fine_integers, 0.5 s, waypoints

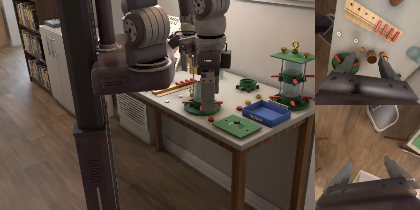R 190 -394 332, 0 1 -100, 34 94 1, 94. L 283 396 139, 0 -2 -100, 74 67 -1, 68. Base. Camera 0 -1175 686, 7 91 -42, 99 -10 -6
18992,-39429,33174,5481,30896,94,9400,28332,39608,13905,12638,28673,-261,6761,0,0,0

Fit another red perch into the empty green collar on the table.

18990,-39345,33205,5482,30901,69,9400,24152,47306,6674,16713,26658,-120,1671,1,-18,-2
